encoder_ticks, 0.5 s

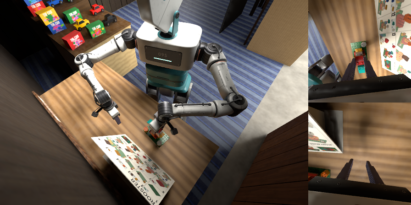R joints 73 48 -81 105 78 -89 83, 448 -220 83, 0 0 -100, -46 -89 0, 51. L joints 85 30 -83 98 93 -90 129, 445 80 159, -7 -13 -99, 88 -47 0, 30. Torso joints 385. Base. Camera 749 195 938, -50 -22 -84, -34 94 -4
2883,2593,1125,3240,2940,1032,2997,51,3018,2394,1104,3158,3108,1027,3518,30,385,0,0,2048

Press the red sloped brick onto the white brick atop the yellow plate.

2883,2593,1125,3241,2940,1032,2997,51,3005,2396,1099,3159,3096,1037,3515,21,385,0,0,2048
